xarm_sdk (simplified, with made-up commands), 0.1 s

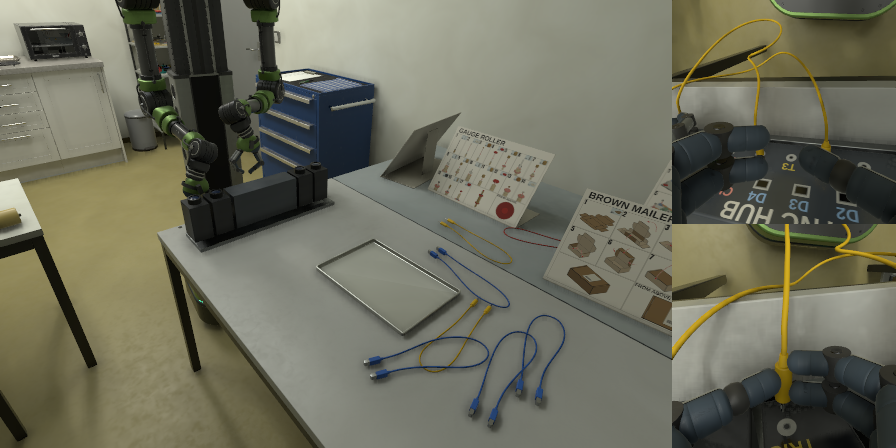R 398 -182 758, 4 18 -98, -16 97 17, 4, tips 0 -11 128, 12 11 131, -12 10 131. L 328 5 852, 16 -25 -96, 6 97 -24, 19, tips 0 19 129, 12 -18 131, -12 -17 131. Base. Camera 1704 -464 1479, -72 47 -51, 53 85 3
right.set_servo_cartesian([398.3, -182.5, 758.1, 169.9, 3.9, -171.6])
right.set_gripper_position(27)
right.move_thumb(0.0, -10.7, 128.0)
right.move_index(11.5, 10.8, 130.7)
right.move_middle(-11.5, 10.0, 130.7)
left.set_servo_cartesian([327.7, 5.0, 852.4, -165.9, 9.8, 179.1])
left.set_gripper_position(128)
left.move_thumb(0.0, 18.5, 129.3)
left.move_index(11.5, -17.7, 130.5)
left.move_middle(-11.5, -17.4, 130.5)
base.move(0.0, 0.0, 0.0)

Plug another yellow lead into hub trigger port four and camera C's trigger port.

right.set_servo_cartesian([399.1, -182.5, 758.4, 170.0, 4.2, -171.1])
right.set_gripper_position(0)
right.move_thumb(0.0, -6.2, 126.0)
right.move_index(11.5, 4.9, 127.5)
right.move_middle(-11.5, 5.9, 128.5)
left.set_servo_cartesian([327.7, 5.8, 851.9, -165.9, 9.8, 179.1])
left.move_thumb(0.0, 18.0, 129.4)
left.move_index(11.5, -17.4, 131.0)
left.move_middle(-11.5, -18.3, 130.5)
base.move(0.1, 0.0, 0.0)
